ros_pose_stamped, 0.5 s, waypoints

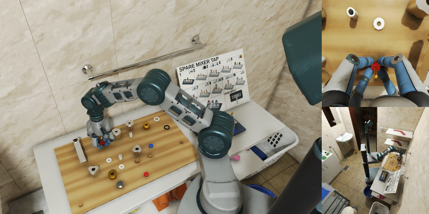R 629 -72 27, 0 0 -100, 98 22 0, 22, tips 0 -19 158, 20 0 158, 0 22 158, -20 0 158. Base. Camera 55 463 916, 34 -66 -67, -88 -47 2
pose: {position: {x: 0.6291, y: -0.0721, z: 0.0273}, orientation: {x: 0.626, y: 0.780, z: 0.000, w: 0.001}}
gripper: {position: 0.0221}
thumb: {thumb_x: 0.0000, thumb_y: -0.0194, thumb_z: 0.1580}
index: {index_x: 0.0203, index_y: 0.0000, index_z: 0.1578}
middle: {middle_x: 0.0000, middle_y: 0.0217, middle_z: 0.1579}
ring: {ring_x: -0.0199, ring_y: 0.0000, ring_z: 0.1576}
base: {forward: 0.0000, left: 0.0000, turn_left: 0.000}

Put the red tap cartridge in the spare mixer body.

pose: {position: {x: 0.6293, y: -0.0722, z: 0.0540}, orientation: {x: 0.626, y: 0.780, z: 0.000, w: 0.000}}
gripper: {position: 0.0029}
thumb: {thumb_x: 0.0000, thumb_y: -0.0048, thumb_z: 0.1514}
index: {index_x: 0.0023, index_y: 0.0000, index_z: 0.1482}
middle: {middle_x: 0.0000, middle_y: 0.0020, middle_z: 0.1482}
ring: {ring_x: -0.0026, ring_y: 0.0000, ring_z: 0.1482}
base: {forward: 0.0003, left: 0.0000, turn_left: 0.000}
